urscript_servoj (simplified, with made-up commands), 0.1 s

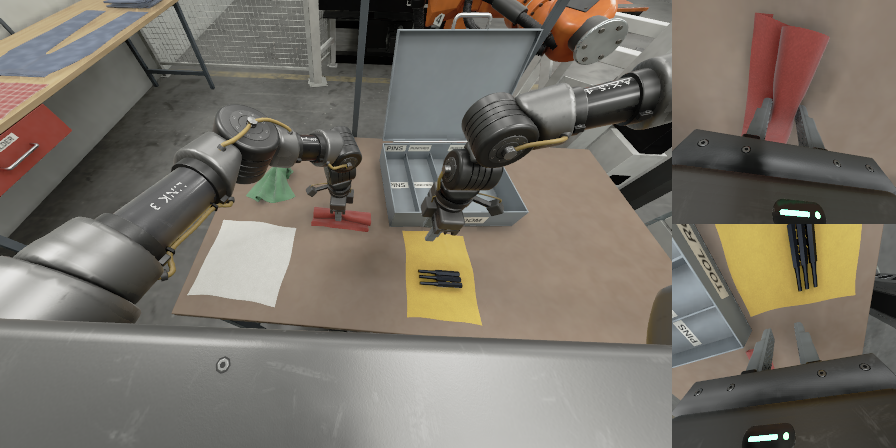R joints 106 31 -120 127 -65 0 94, 420 -223 993, -1 0 -100, -100 5 1, 30. L joints 82 -9 -122 54 -60 11 66, 572 9 839, 1 0 -100, 100 -5 1, 34. Torso joints 812. Base. Head 2 58. Camera 119 2 1493, 53 2 -85, 4 -100 0
right: servoj([1.8577, 0.5460, -2.0897, 2.2099, -1.1329, -0.0081, 1.6438])
right: rq_move(186)
left: servoj([1.4342, -0.1657, -2.1275, 0.9350, -1.0518, 0.1876, 1.1440])
left: rq_move(177)
set_torso([0.812])
set_base([0.000, 0.000, 0.0000])
set_head([0.0363, 1.0130])

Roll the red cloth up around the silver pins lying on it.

right: servoj([1.8577, 0.5455, -2.0895, 2.2083, -1.1330, -0.0068, 1.6428])
left: servoj([1.4363, -0.1628, -2.1253, 0.9380, -1.0547, 0.1885, 1.1429])
left: rq_move(183)
set_base([0.000, 0.000, 0.0005])
set_head([0.0383, 1.0132])
